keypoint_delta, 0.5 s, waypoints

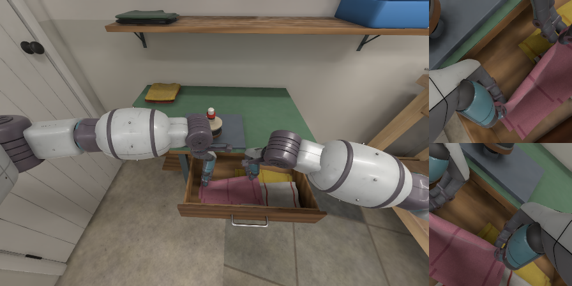R 150 548 346, 2 98 -18, -12 18 98, 0, tips 22 51 151, 30 69 154, 6 68 153. L -34 562 326, -11 85 -52, -16 -53 -83, 0, tips 22 -50 151, 29 -70 153, 6 -69 152. Base. Head 2 46. Camera 1238, 0 72 70, 100 0 0

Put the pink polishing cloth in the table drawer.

R498501502501499493501500492t502517493i499486494m500496498 L502508502496476473497486477t502483493i500513495m500503499 B500500500
